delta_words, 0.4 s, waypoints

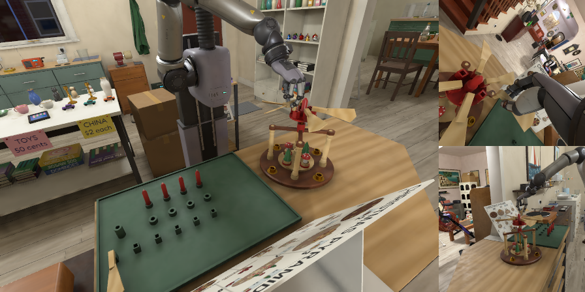R 186 225 554, 2 100 -3, 49 -4 -87, 8, tips 12 28 104, 21 48 106, 5 50 105, -9 35 50. Base. Camera 485, -4 54 84, 100 7 0

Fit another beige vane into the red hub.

R right 14 down 6 away 18 cw 3 close 8t501507498i499496499m500498499r500500500 B500500500
